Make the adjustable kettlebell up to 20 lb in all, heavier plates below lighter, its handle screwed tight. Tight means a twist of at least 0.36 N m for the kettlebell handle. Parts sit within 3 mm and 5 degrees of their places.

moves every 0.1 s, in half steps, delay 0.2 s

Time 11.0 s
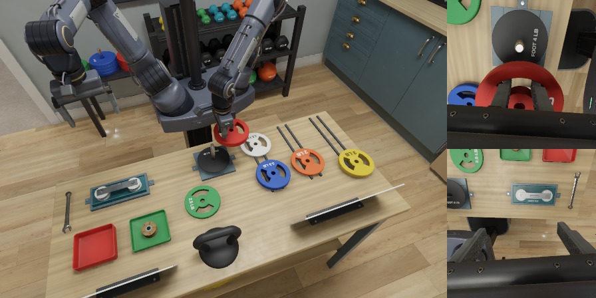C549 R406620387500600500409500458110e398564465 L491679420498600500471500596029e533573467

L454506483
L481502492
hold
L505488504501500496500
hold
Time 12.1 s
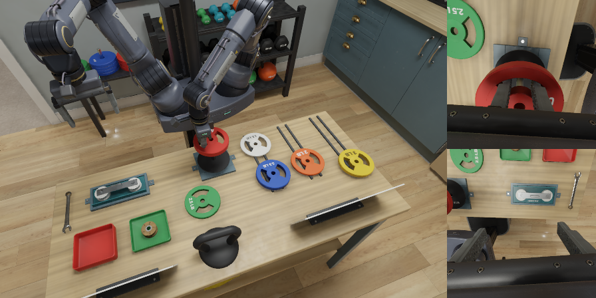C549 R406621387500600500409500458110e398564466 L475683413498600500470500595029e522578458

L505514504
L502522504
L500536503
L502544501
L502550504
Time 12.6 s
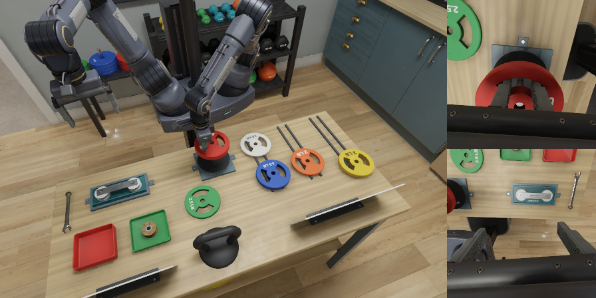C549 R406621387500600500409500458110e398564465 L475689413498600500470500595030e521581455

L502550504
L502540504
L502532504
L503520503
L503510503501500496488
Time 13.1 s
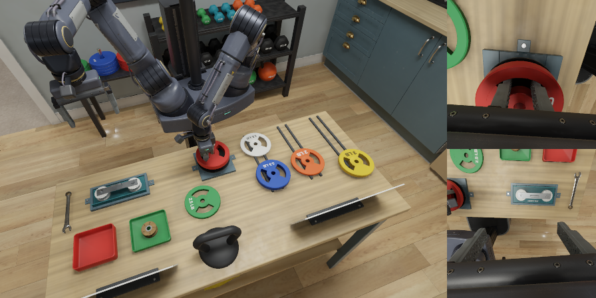C549 R406621387500600500409500458110e398564466 L475704413498600500470500595030e517588448

hold
hold
hold
hold
hold
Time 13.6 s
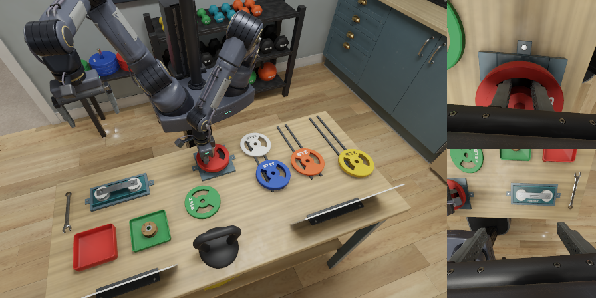C549 R406621388500600500409500458110e398564465 L475708413500600500470500595026e514590446

L502498504
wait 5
L502498504
hold
hold
hold
L500476503
L500448503500500500482
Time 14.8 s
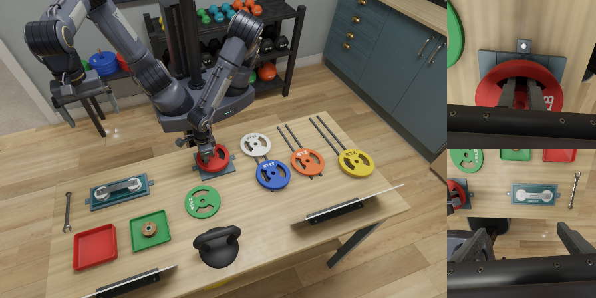C549 R406621388500600500409500458110e398564465 L475707413500600500470500595018e515590446

L499420502
L502404501
L508398499
L524400494
L550420487
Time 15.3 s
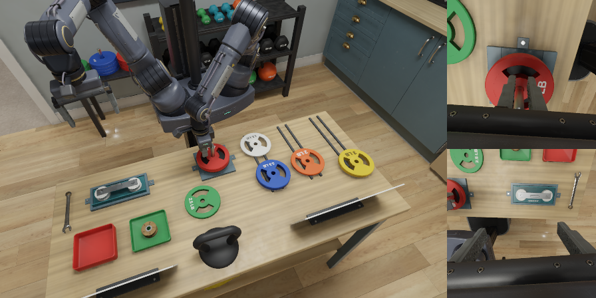C549 R406621388500600500409500458110e398564465 L475693413500600500470500595018e519583453

L573446478
L590478471
L595506470
L596528473
L594540472
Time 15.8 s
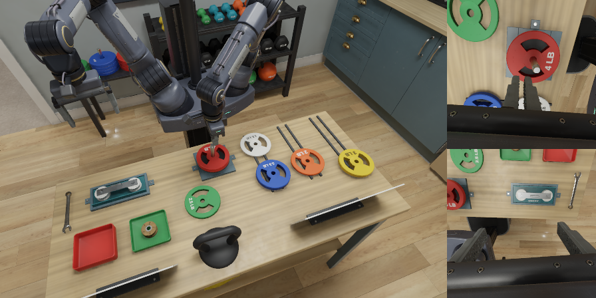C549 R406620388500600500409500458110e398564465 L489675408500600500470500595000e531576461

L588550472
L587556474
L584560474
L580564476
L575566476
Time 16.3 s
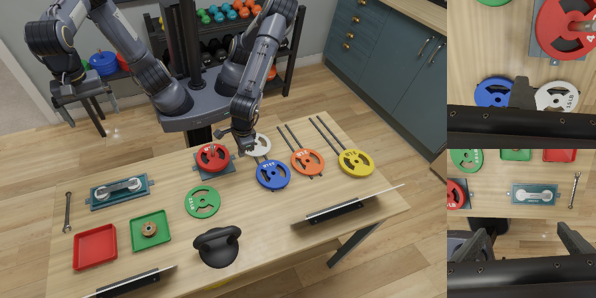C549 R406621388500600500409500458110e398564465 L513686400500600501470499595000e542582457

L569564480
L554554485
L537540490
L517520496
hold
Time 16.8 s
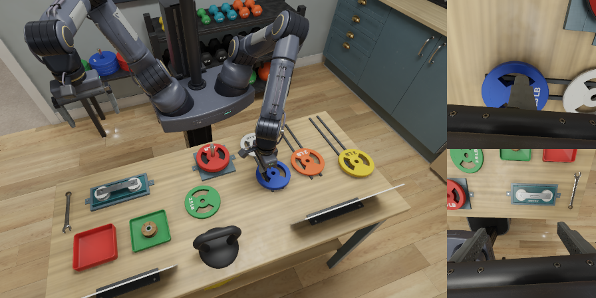C549 R406620388500600500409500458110e398564465 L532703394500600501470499595000e550594450

L502498501
hold
hold
L500504503
L499512504500502500500
L501518506
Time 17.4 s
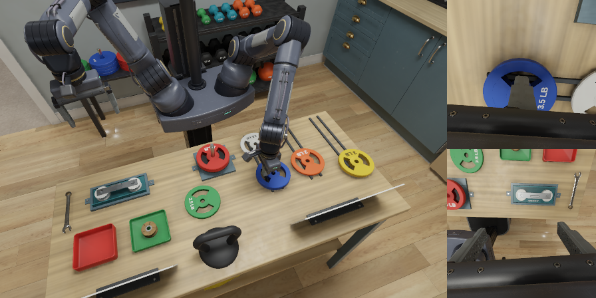C549 R406620388500600500409500458110e398564465 L534706393500600500470500595000e551596449

L502520504
L502526501
L500526500498500499540
L503518503
L506506505499500502500
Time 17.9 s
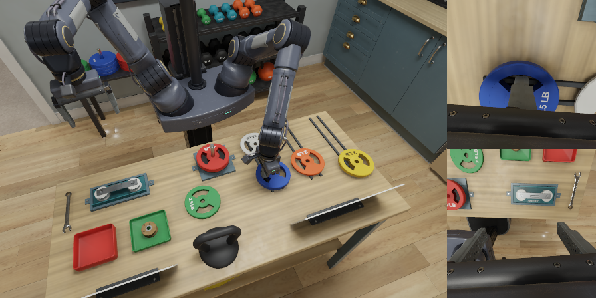C549 R406620388500600500409500458110e398564465 L534711393500600501471499596000e551598447

hold
hold
hold
hold
L500496503
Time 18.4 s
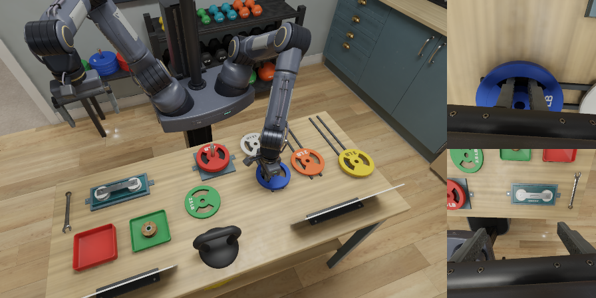C549 R406620388500600500409500458110e398564465 L535713394500600500471500596020e552599447

L500490503
L500478503
L496460505
L482438506
L465422510500500497500
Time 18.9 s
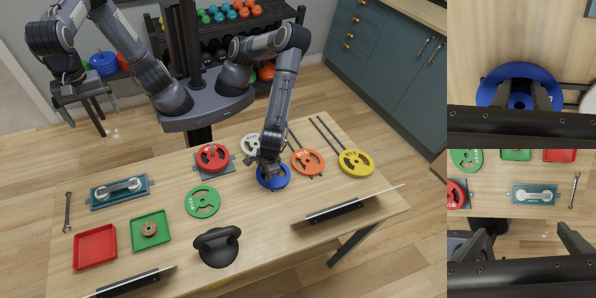C549 R406621387500600501409500458110e398564465 L535713394499600500471500596029e552599447

L450414516
L443410518
L437414523
L430418525
L422428528
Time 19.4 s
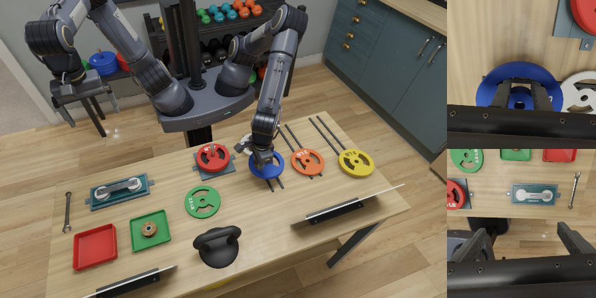C549 R406620388500600500409500458110e398564466 L525696397499600500471500596029e548588454

L416438529
L413450532
L409458531
L404472534
L405486533
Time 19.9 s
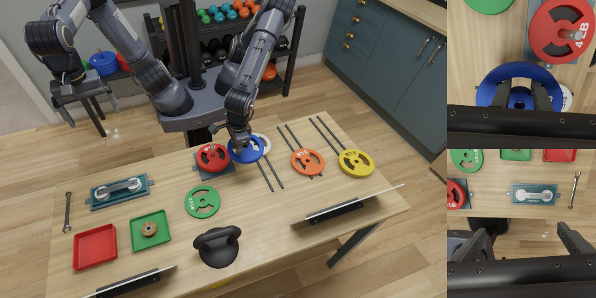C549 R406620388500600500409500458110e398564466 L505681403499600500470500596029e538579460

L411500532
L423506530
L444508523
L463506516
L482500509500498497500
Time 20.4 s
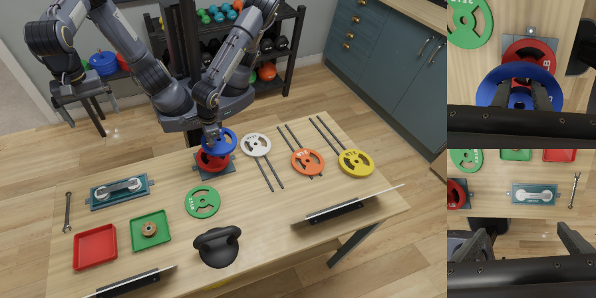C549 R406621387500600500409500458110e398564465 L480680411499600500470500596029e526577459

hold
hold
hold
L503494503
L503500503
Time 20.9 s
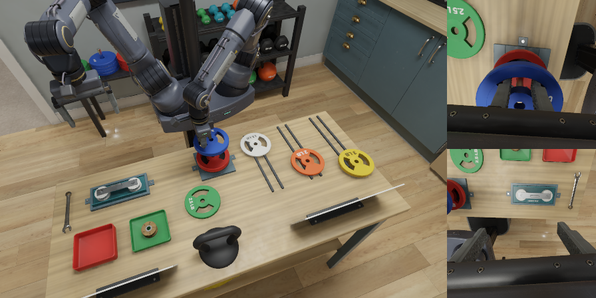C549 R406620387500600500409500458110e398564465 L475682413499600499470500595029e522578458

L503508503
L503510503
L503516503
L502526504
L502540504
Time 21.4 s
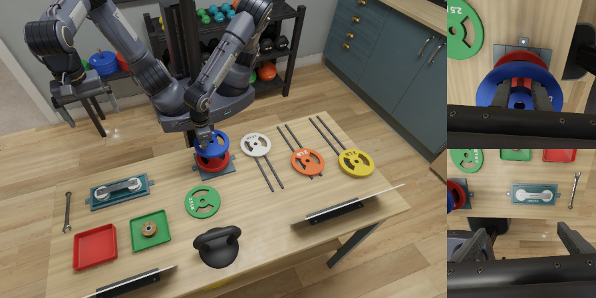C549 R406621387500600500409500458110e398564465 L475686413498600499470500595029e521579456

L502548504
L503542503
L503534503
L503522503
L502512504501500496490
